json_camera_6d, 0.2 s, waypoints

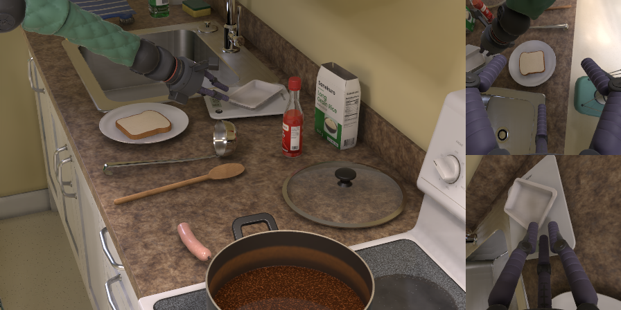R -27 -149 1888, 72 29 63, 36 62 -70, 17. L -359 -329 1797, 47 86 -21, -67 18 -72, 102. Camera 869, 0 -87 -49
{"right": {"position": [-0.027, -0.149, 1.888], "rotation": [0.592, -0.732, -0.338, 0.362, 0.616, -0.699], "gripper": 0.017}, "left": {"position": [-0.359, -0.329, 1.797], "rotation": [0.581, -0.480, -0.658, -0.667, 0.182, -0.722], "gripper": 0.102}}

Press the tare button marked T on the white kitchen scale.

{"right": {"position": [-0.029, -0.128, 1.897], "rotation": [0.582, -0.742, -0.334, 0.367, 0.606, -0.706], "gripper": 0.017}, "left": {"position": [-0.359, -0.329, 1.797], "rotation": [0.580, -0.479, -0.658, -0.667, 0.183, -0.722], "gripper": 0.102}}
